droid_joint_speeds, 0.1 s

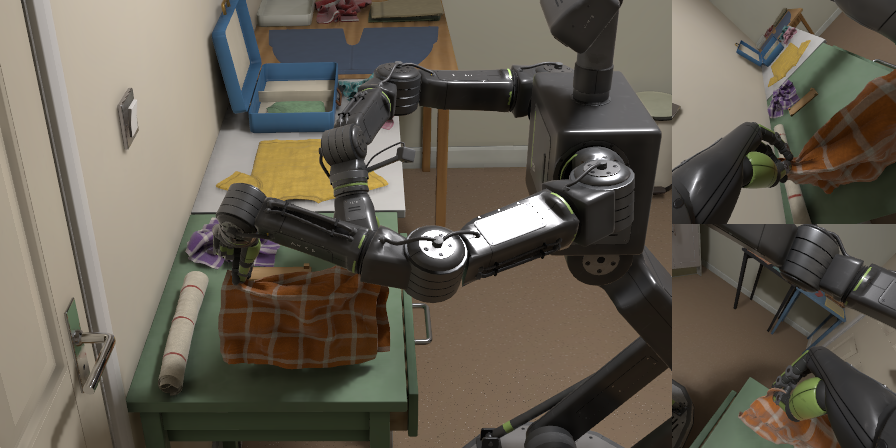R joints 95 -3 -90 72 115 -58 -21, 404 203 989, -14 0 -99, -6 100 1, 0, tips 16 38 123, 24 50 126, 6 49 124, -10 43 56, -22 42 51. L joints 84 33 -67 53 106 -78 -70, 628 205 985, 18 -1 -98, -10 99 -3, 0, tips 15 -50 122, 24 -61 124, 5 -36 119, -10 -43 56, -22 -42 51. Torso joints 384. Base. Camera 398 1498 1828, 4 -87 -50, -100 -3 -3

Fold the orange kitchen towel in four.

[-0.10, 0.10, -0.17, 0.16, -0.04, 0.19, -0.12, 1.00, 0.000, 0.000, 0.000, 0.000, 0.000, 0.000, 0.000, 0.000, 0.000, 0.000, 0.000, 0.000, 0.000, 0.000, 0.000, -0.17, -0.03, -0.02, 0.01, -0.03, 0.16, -0.06, 1.00, 0.000, 0.000, 0.000, 0.000, 0.000, 0.000, 0.000, 0.000, 0.000, 0.000, 0.000, 0.000, 0.000, 0.000, 0.000, 0.027, 0.000, 0.000, 0.00]
